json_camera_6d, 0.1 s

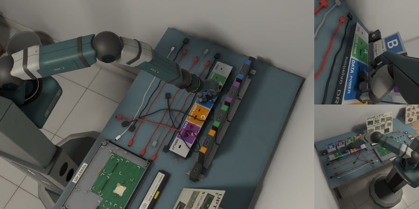R 230 -25 1553, 22 66 72, 86 -47 17, 19, tips 17 23 107, 17 71 108, 7 43 74. Base. Camera 1431, -7 -44 -89
{"arm": {"position": [0.230, -0.025, 1.553], "rotation": [-0.455, -0.582, 0.674, 0.863, -0.475, 0.173], "gripper": 0.019, "thumb": [0.017, 0.023, 0.107], "index": [0.017, 0.071, 0.108], "middle": [0.007, 0.043, 0.074]}, "base": [0.000, 0.000, 0.000]}

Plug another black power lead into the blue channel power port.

{"arm": {"position": [0.230, -0.022, 1.557], "rotation": [-0.455, -0.582, 0.674, 0.863, -0.476, 0.171], "gripper": 0.019, "thumb": [0.017, 0.023, 0.107], "index": [0.017, 0.070, 0.108], "middle": [0.007, 0.043, 0.074]}, "base": [0.000, 0.000, 0.000]}
